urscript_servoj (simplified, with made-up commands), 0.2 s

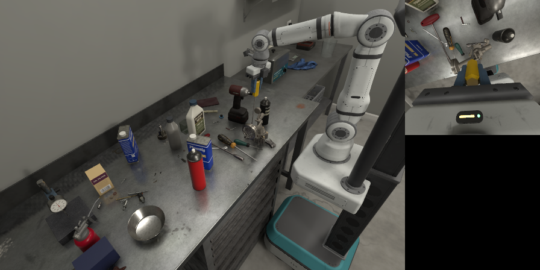R joints -16 -4 109 -2 72 -152, 435 101 316, 6 -1 -100, -20 -98 0, 25. Torso joints 526. Base. Camera -59 950 853, 56 -53 -64, -74 -67 -10
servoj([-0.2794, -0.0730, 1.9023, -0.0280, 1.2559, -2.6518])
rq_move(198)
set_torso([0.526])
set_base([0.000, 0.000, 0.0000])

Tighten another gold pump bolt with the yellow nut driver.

servoj([-0.2766, -0.0675, 1.8973, -0.0277, 1.2553, -2.6540])
rq_move(220)
